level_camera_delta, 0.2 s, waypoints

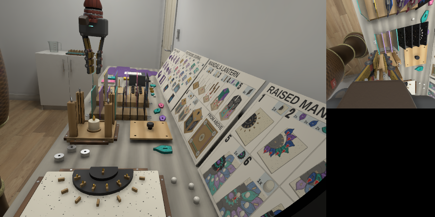R -249 153 804, 0 100 -1, 100 0 -4, 16. Base. Camera 359, 3 34 94, 100 -9 0

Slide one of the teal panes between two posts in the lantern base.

R489525519501482500500 B500500500
